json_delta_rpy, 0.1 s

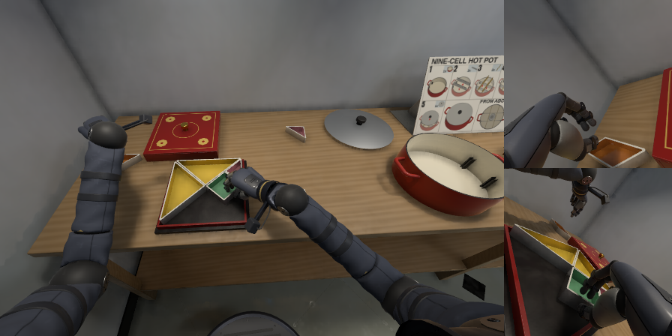R 500 7 45, 35 31 -88, 66 59 47, 14, tips 15 33 124, 24 61 125, 6 62 126, -10 41 63, -22 40 58. L 683 388 135, 36 30 -88, -68 -56 -47, 13, tips 15 -33 124, 24 -61 126, 7 -61 126, -10 -40 66, -21 -40 59. Base. Camera 129 -9 559, 67 -7 -74, -11 -99 0

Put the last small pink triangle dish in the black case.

{"right": {"position": {"x": 3.9, "y": -4.6, "z": 15.1}, "rotation": {"roll": 0.0, "pitch": -0.1, "yaw": -2.0}, "ring": {"ring_x": 0.0, "ring_y": 0.0, "ring_z": 1.6}}}
